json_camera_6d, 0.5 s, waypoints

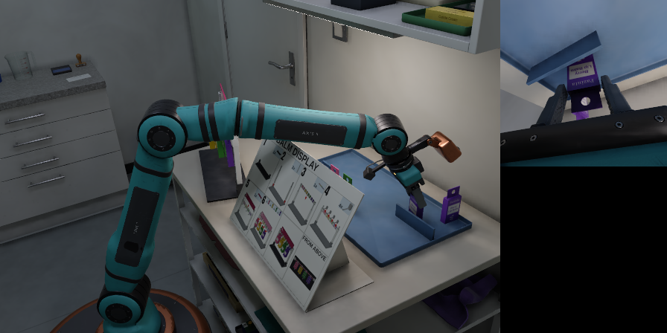R 448 83 1267, 49 72 49, -17 -47 87, 52. Base. Camera 809, -8 -87 -49
{"arm": {"position": [0.448, 0.083, 1.267], "rotation": [-0.857, 0.504, 0.110, -0.165, -0.471, 0.867], "gripper": 0.052}, "base": [0.000, 0.000, 0.000]}

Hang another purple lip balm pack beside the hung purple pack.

{"arm": {"position": [0.446, 0.057, 1.253], "rotation": [-0.857, 0.503, 0.110, -0.165, -0.471, 0.867], "gripper": 0.043}, "base": [0.000, 0.000, 0.000]}
